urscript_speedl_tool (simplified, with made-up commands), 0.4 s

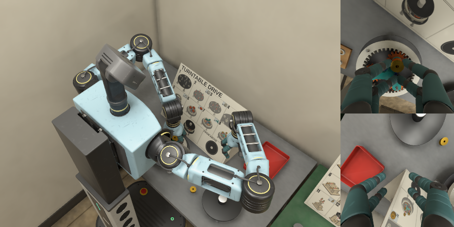R 224 1159 693, 0 100 0, -100 0 -2, 46, tips 19 -31 131, 19 31 131, -19 31 131, -19 -31 131. L -29 1205 786, 0 100 0, 97 0 -26, 18, tips 20 17 130, 19 -17 130, -19 -4 127, -19 6 126. Base. Camera 1310, -3 79 61, 100 4 0

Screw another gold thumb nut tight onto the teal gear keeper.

right: speedl(in_tool([0.000, 0.000, 0.000, 0.00, 0.00, 0.00]), a=5)
right: rq_move(150)
right: set_thumb([0.000, 0.000, 0.000])
right: set_index([0.000, 0.000, 0.000])
right: set_middle([0.000, 0.000, 0.000])
right: set_ring([0.000, 0.000, 0.000])
left: speedl(in_tool([0.000, -0.007, 0.000, 0.00, 0.02, 0.28]), a=5)
left: rq_move(246)
left: set_thumb([0.000, 0.000, 0.000])
left: set_index([0.003, -0.001, 0.001])
left: set_middle([0.000, 0.000, 0.000])
left: set_ring([0.000, 0.000, 0.000])
set_base([0.000, 0.000, 0.000])
